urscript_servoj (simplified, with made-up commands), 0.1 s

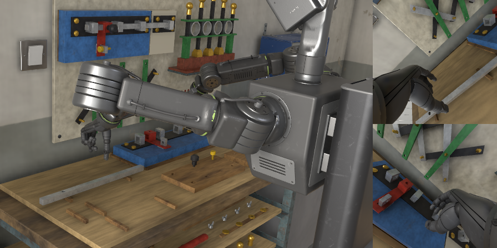R joints 104 48 -116 93 67 -49 57, 621 -244 132, 0 0 -100, 100 0 0, 24, tips 13 21 105, 20 58 105, 6 58 105, -8 34 55, -18 33 50. L joints 113 52 -124 115 58 -55 75, 542 209 136, 0 0 -100, -100 0 0, 41, tips 13 -5 106, 17 -76 107, 4 -41 87, -8 -33 55, -18 -33 50. Torso joints 703. Base. Camera -435 1039 636, 60 -74 -30, -76 -65 9
right: servoj([1.8200, 0.8353, -2.0331, 1.6182, 1.1750, -0.8599, 1.0009])
right: rq_move(178)
right: set_thumb([0.013, 0.021, 0.105])
right: set_index([0.020, 0.058, 0.105])
right: set_middle([0.006, 0.058, 0.105])
right: set_ring([-0.008, 0.034, 0.055])
right: set_little([-0.018, 0.033, 0.050])
left: servoj([1.9659, 0.9133, -2.1580, 1.9987, 1.0181, -0.9553, 1.3159])
left: rq_move(126)
left: set_thumb([0.013, -0.005, 0.106])
left: set_index([0.017, -0.076, 0.107])
left: set_middle([0.004, -0.041, 0.087])
left: set_ring([-0.008, -0.033, 0.055])
left: set_little([-0.018, -0.033, 0.050])
set_torso([0.703])
set_base([0.000, 0.000, 0.0000])

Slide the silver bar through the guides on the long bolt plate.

right: rq_move(177)
right: set_thumb([0.013, 0.020, 0.104])
right: set_middle([0.005, 0.058, 0.105])
left: rq_move(65)
left: set_thumb([0.013, 0.010, 0.103])
left: set_index([0.014, -0.088, 0.104])
left: set_middle([0.005, -0.036, 0.065])
set_base([0.000, 0.000, 0.0002])
